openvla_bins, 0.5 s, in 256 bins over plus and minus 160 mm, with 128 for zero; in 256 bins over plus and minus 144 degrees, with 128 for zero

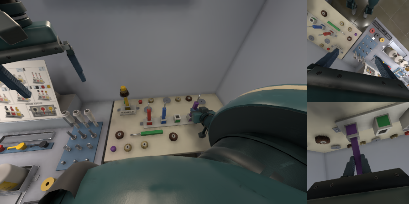R 238 46 650, -9 -26 96, -100 7 -7, 19. L -242 -46 278, 0 68 73, -85 38 -35, 110. Base. Head -31 47. Camera 621, 0 -68 -73

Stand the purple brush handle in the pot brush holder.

128 142 143 128 128 128 3 128 128 128 128 128 128 255 128 128 128 128 128
